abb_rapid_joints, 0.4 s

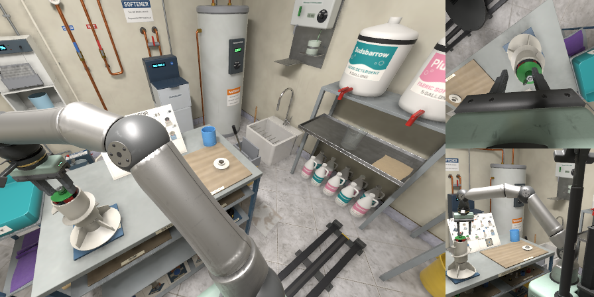R joints -18 38 29 66 -18 80 70, 546 343 291, 0 0 -100, 43 90 0, 51. Torso joints 534. Base. Camera 4 104 735, 64 -41 -65, -54 -84 0
MoveAbsJ [-17.7,38.1,29.4,66.4,-17.9,79.8,70.2], vmax, fine, tool0;
g_MoveTo 51.3;
Set_torso [534.2];
Set_base [0.0,0.0,0.0];

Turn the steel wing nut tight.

MoveAbsJ [-16.5,44.5,31.3,55.8,-21.8,84.7,49.1], vmax, fine, tool0;
g_MoveTo 51.8;
Set_base [0.0,0.1,0.0];
